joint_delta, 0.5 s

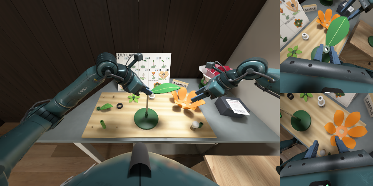R joints 60 74 -52 115 -88 74 -12, 451 -281 190, 31 35 -88, 77 -64 1, 55. L joints 60 24 -50 116 -113 80 9, 436 -36 238, 26 -66 -71, -92 -39 2, 22. Torso joints 429. Base. Head 0 42. Camera 113 0 514, 74 0 -67, 0 -100 0

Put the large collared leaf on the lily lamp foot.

L440518470501454448472496 B500500500
